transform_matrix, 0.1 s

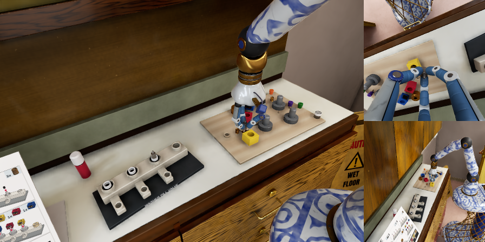R 403 -151 120, 0 -1 -100, 97 26 0, 9, tips 0 -12 146, 10 6 147, -11 6 146. Base. Camera 198 358 562, 53 -58 -62, -78 -61 -9
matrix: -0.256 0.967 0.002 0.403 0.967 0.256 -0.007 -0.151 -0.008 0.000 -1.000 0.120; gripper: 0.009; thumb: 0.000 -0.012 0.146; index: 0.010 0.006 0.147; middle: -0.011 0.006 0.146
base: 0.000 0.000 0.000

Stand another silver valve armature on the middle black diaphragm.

matrix: -0.259 0.966 0.007 0.435 0.966 0.259 -0.001 -0.106 -0.002 0.006 -1.000 0.119; gripper: 0.000; thumb: 0.000 -0.002 0.141; index: -0.003 -0.002 0.139; middle: 0.001 0.000 0.139
